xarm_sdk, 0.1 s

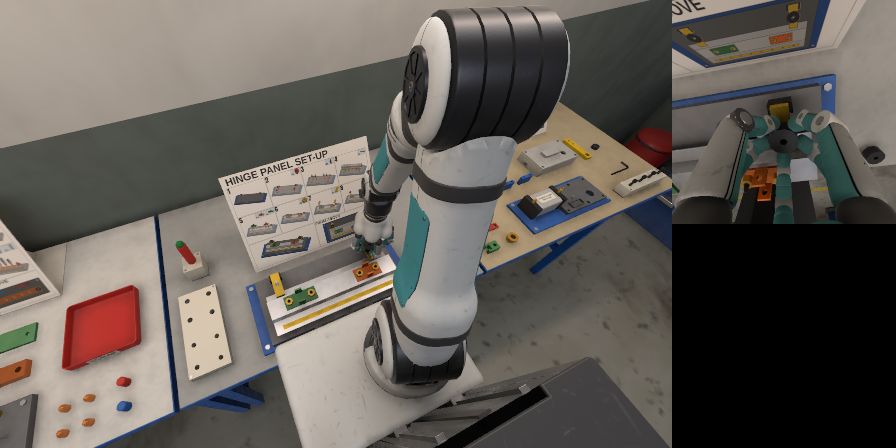R 367 -105 81, 0 0 -100, -90 -44 0, 30, tips 0 -22 146, 20 -6 146, 13 19 146, -15 20 146, -22 -8 146. Base. Head -23 55. Camera 7 158 818, 52 -23 -82, -40 -92 0
arm.set_servo_cartesian([366.6, -104.6, 81.5, 179.8, 0.1, -63.7])
arm.set_gripper_position(161)
arm.move_thumb(0.0, -21.7, 146.0)
arm.move_index(20.3, -6.3, 146.1)
arm.move_middle(13.1, 18.7, 146.0)
arm.move_ring(-14.8, 19.5, 145.6)
arm.move_little(-22.2, -7.9, 145.7)
base.move(0.0, 0.0, 0.0)
head.move(-23.4, 55.4)

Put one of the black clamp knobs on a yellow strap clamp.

arm.set_servo_cartesian([366.0, -104.5, 80.9, 179.8, 0.1, -90.2])
arm.set_gripper_position(90)
arm.move_thumb(0.0, -22.7, 146.0)
arm.move_index(20.3, -6.3, 147.1)
arm.move_middle(12.1, 18.7, 146.0)
arm.move_ring(-14.8, 18.5, 145.6)
arm.move_little(-21.2, -7.9, 145.7)
base.move(-0.1, 0.1, 0.0)
